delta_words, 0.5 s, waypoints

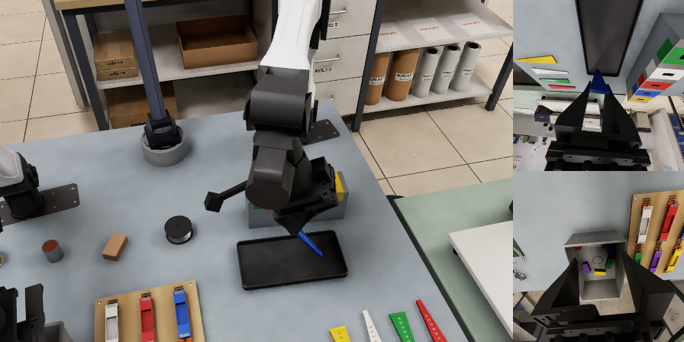R -340 610 304, 3 100 5, 94 -4 34, 75. L 58 609 481, 40 91 -2, 3 0 100, 26. Camera 728, 0 71 70, 100 0 0

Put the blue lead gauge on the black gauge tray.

R right 0 L left 2 down 29 near 2 cw 1 close 10
